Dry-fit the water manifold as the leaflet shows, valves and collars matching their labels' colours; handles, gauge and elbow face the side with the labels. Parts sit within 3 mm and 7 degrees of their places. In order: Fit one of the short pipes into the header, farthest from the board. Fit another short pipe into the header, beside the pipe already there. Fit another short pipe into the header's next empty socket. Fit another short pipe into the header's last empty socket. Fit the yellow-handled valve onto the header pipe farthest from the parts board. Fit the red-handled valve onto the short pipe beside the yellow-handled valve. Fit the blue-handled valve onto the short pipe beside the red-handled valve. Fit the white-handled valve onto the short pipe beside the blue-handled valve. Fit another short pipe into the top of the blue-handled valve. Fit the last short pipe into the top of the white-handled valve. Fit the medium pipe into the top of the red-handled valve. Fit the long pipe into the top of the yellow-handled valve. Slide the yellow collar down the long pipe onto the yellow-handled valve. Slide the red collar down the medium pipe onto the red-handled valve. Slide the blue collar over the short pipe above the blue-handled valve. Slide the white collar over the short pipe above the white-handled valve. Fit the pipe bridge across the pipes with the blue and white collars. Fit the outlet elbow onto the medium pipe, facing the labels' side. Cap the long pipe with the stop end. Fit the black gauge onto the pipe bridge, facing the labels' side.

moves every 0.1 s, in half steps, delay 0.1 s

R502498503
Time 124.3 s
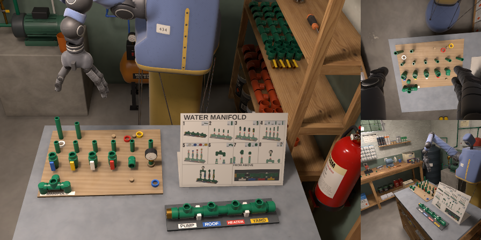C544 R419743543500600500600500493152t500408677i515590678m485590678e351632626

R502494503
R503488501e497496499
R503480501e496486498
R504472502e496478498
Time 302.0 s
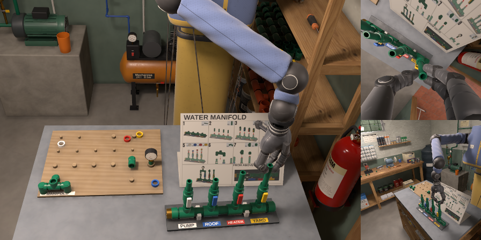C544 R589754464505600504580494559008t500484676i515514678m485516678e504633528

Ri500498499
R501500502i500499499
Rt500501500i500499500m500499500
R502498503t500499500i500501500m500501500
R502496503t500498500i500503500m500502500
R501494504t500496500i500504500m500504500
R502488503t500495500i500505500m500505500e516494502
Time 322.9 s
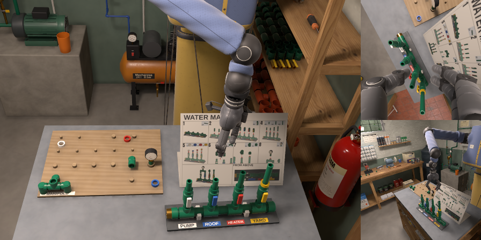C544 R549743478497600498536503593050t500463677i515535678m485535678e465614532

R407510548503476501500
R410512553503476501500
R413512554503476501500e417492531
R417512556503474501500e421492534
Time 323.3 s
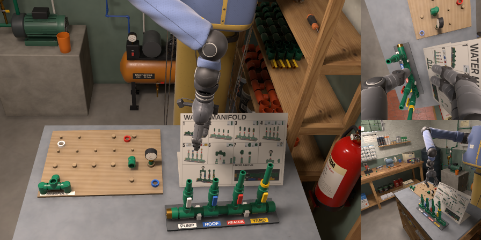C544 R527747488498600498518502598050t500463677i515535678m485535678e445611538

R416512558500474500500e419496537
R417512563500476500500e417498541
R421510565503476501500e424500541
R421512570503476501500e422502545
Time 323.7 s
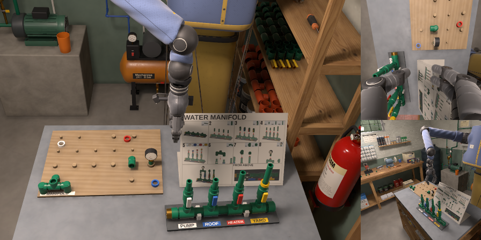C544 R508750500499600498499502600050t500463677i515535678m485535678e426609547

R425514572503476501500e423506547
R428512575501474502500e412532552
R430512576501474502500e408540557
R433512579503476501500e415532560
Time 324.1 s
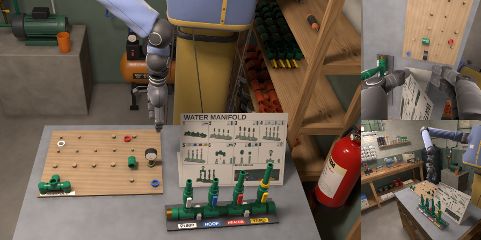C544 R491753516499600498479501598050t500463677i515535678m485535678e408611558

R435514580503476501500e417544563
R441520573501478502500e423550561
R448526566501478502500e431556558
R455536559503480501500e439564553
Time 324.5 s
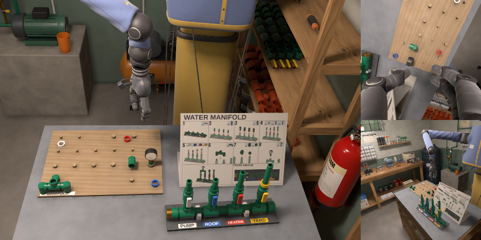C544 R476757532500600499462501592050t500463677i515535678m485535678e389620572

R460546556503480501500e449558546
R465556548501480502500e461548538
R470564542500480500500e472544531
R474574537500480500500e480542521
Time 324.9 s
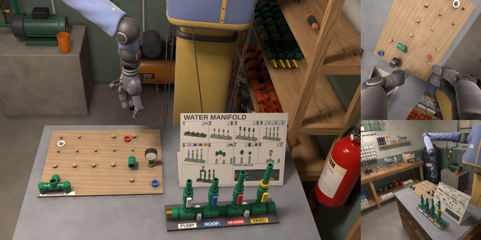C544 R466767544500600500447500585050t500463677i515535678m485535678e379631581

R478578529500480500500e484546516
R483590526500480500500e493558504
R489594519500480500500e497558499
R493588512500486500500
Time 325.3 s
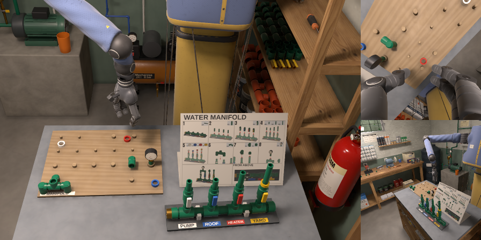C544 R460786550500600501435499576050t500463677i515535678m485535678e376642583

R496582508498492501500
R499562506e497556507
R501542504497498499500e489554519
R502520503e490532517
